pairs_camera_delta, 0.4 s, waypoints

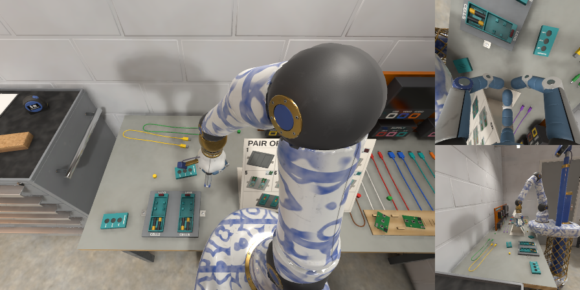R -26 101 706, -7 58 81, 14 -80 59, 14, tips 0 -15 133, 13 8 133, -13 7 133. Base. Camera 793, 0 -58 -82

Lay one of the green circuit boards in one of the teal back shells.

position x=+89 y=-83 z=-87 rotation rx=+0.0 ry=+1.1 rz=-1.2 thumb thumb_x=+0 thumb_y=+0 thumb_z=+0 index index_x=+0 index_y=+0 index_z=+0 middle middle_x=+0 middle_y=+0 middle_z=+0 | base forward=+0 left=+0 turn_left=+0.0
